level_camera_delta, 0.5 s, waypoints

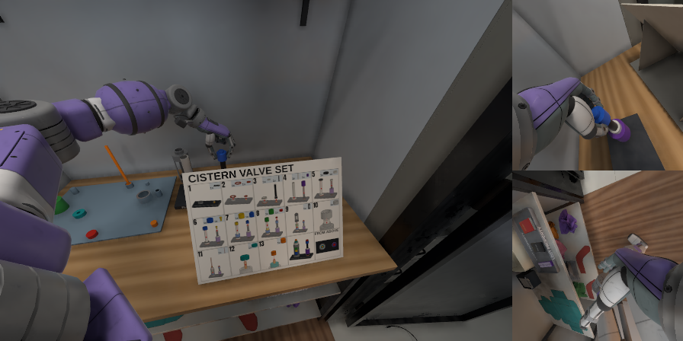R 122 664 -100, -75 13 65, 22 97 6, 96, tips 15 -12 123, 21 106 124, 4 106 125, -13 107 122. L -124 331 528, 0 100 -1, -94 0 -35, 30, tips 16 -23 124, 24 -68 125, 7 -68 125, -10 -42 56. Base. Head 35 37. Camera 1341, 0 61 79, 100 0 0

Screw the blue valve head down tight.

R500500500t500500500i500500500m500500500r500500500 L499500500500438501511t499504500i500494500m500494500r500501504 B500500500
